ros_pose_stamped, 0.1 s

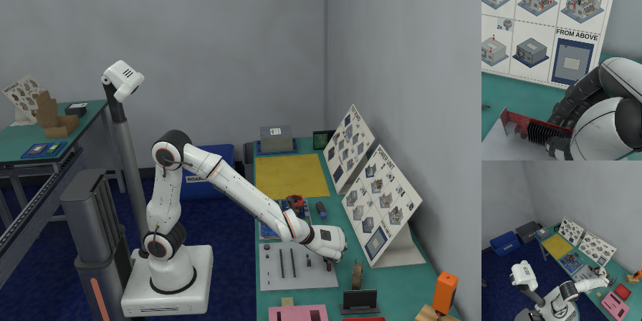R 610 17 61, 0 49 -87, 100 -1 0, 9, tips 22 50 176, 33 80 178, 9 81 177, -14 57 89, -30 56 80. Base. Camera 431 -1175 1048, -6 89 -46, 100 3 -9
pose: {position: {x: 0.6097, y: 0.0170, z: 0.0612}, orientation: {x: -0.687, y: -0.681, z: -0.180, w: 0.179}}
gripper: {position: 0.0087}
thumb: {thumb_x: 0.0218, thumb_y: 0.0505, thumb_z: 0.1760}
index: {index_x: 0.0331, index_y: 0.0804, index_z: 0.1777}
middle: {middle_x: 0.0094, middle_y: 0.0805, middle_z: 0.1773}
ring: {ring_x: -0.0137, ring_y: 0.0570, ring_z: 0.0892}
little: {little_x: -0.0298, little_y: 0.0565, little_z: 0.0804}
base: {forward: 0.0000, left: 0.0000, turn_left: 0.000}

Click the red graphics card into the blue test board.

pose: {position: {x: 0.6098, y: 0.0173, z: 0.0683}, orientation: {x: -0.687, y: -0.681, z: -0.180, w: 0.179}}
gripper: {position: 0.0000}
thumb: {thumb_x: 0.0247, thumb_y: 0.0816, thumb_z: 0.1634}
index: {index_x: 0.0303, index_y: 0.0645, index_z: 0.1717}
middle: {middle_x: 0.0081, middle_y: 0.0647, middle_z: 0.1704}
ring: {ring_x: -0.0137, ring_y: 0.0570, ring_z: 0.0852}
little: {little_x: -0.0289, little_y: 0.0573, little_z: 0.0774}
base: {forward: 0.0000, left: -0.0002, turn_left: 0.000}
